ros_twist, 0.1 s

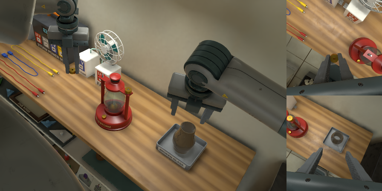R 536 -44 292, 36 15 -92, 38 -92 0, 72. L 503 430 200, 0 0 -100, 70 -71 0, 23. Camera 44 -220 793, 61 42 -67, 64 -76 11

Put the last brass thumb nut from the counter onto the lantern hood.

right_twist: {linear: {x: 0.000, y: 0.000, z: 0.000}, angular: {x: 0.00, y: 0.00, z: 0.00}}
right_gripper: {position: 0.072}
left_twist: {linear: {x: 0.100, y: -0.113, z: 0.135}, angular: {x: -0.01, y: -0.01, z: 1.82}}
left_gripper: {position: 0.001}
